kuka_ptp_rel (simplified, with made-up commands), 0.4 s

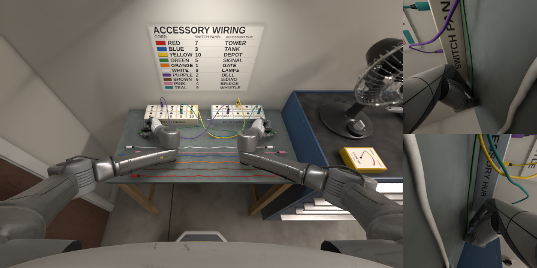R joints 29 33 -66 81 -22 -87 43, 633 -341 11, 9 -86 -49, 100 10 0, 2, tips 16 37 135, 17 63 137, 7 47 80, -11 44 71. L joints 35 28 -71 78 -17 -94 46, 633 291 12, 3 87 -50, -100 3 0, 1, tips 16 -38 135, 17 -62 137, 7 -47 80, -11 -44 71. Torso joints 855. Base. Head 0 54. Camera 126 0 704, 58 0 -81, 0 -100 0

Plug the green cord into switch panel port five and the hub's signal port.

R: GRIP(0.2)
R: SET_thumb({thumb_x 1.2, thumb_y 13.8, thumb_z -4.9})
R: SET_index({index_x 2.6, index_y -12.4, index_z -5.5})
R: SET_middle({middle_x 0.1, middle_y 0.1, middle_z -5.4})
R: SET_ring({ring_x 0.0, ring_y 0.1, ring_z -4.9})
L: GRIP(0.0)
L: SET_thumb({thumb_x 1.3, thumb_y -12.9, thumb_z -5.5})
L: SET_index({index_x 3.1, index_y 14.7, index_z -6.7})
L: SET_middle({middle_x 0.0, middle_y -0.1, middle_z -4.0})
L: SET_ring({ring_x 0.0, ring_y 0.0, ring_z -3.4})
